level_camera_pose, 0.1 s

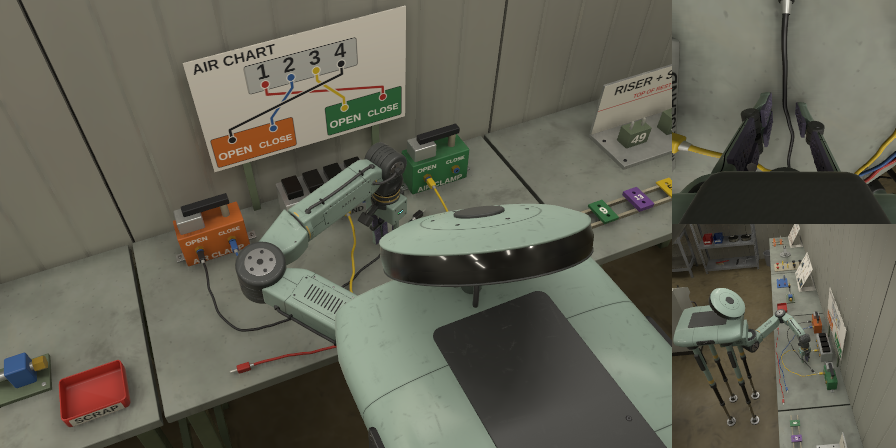R 40 1135 999, 0 100 0, 72 0 -69, 30. Base. Camera 1996, -5 73 68, 100 7 0
R510784500500600500572500431030 B500500500

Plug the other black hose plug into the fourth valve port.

R511783500
